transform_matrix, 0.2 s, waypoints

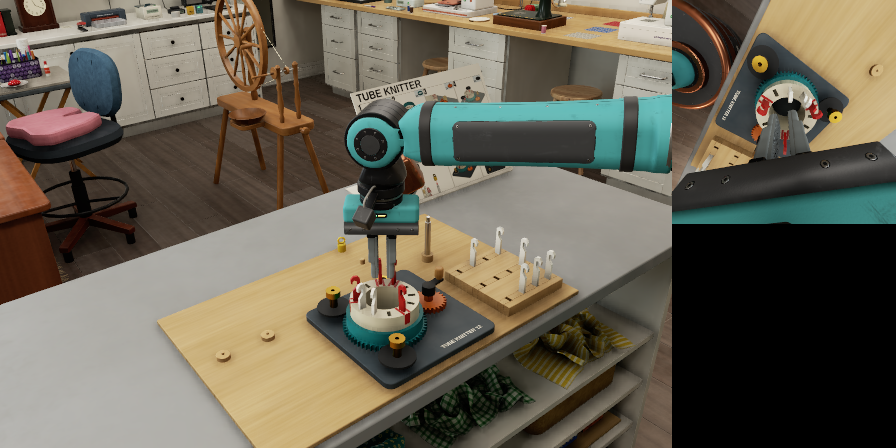R 538 280 153, 0 0 -100, 71 70 0, 13. Camera -83 839 674, 71 -54 -46, -62 -78 -5
matrix: -0.701 0.713 -0.004 0.538 0.713 0.701 0.000 0.280 0.003 -0.002 -1.000 0.153; gripper: 0.013

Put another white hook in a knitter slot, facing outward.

matrix: -0.957 0.289 -0.004 0.545 0.289 0.957 -0.002 0.223 0.003 -0.003 -1.000 0.150; gripper: 0.030
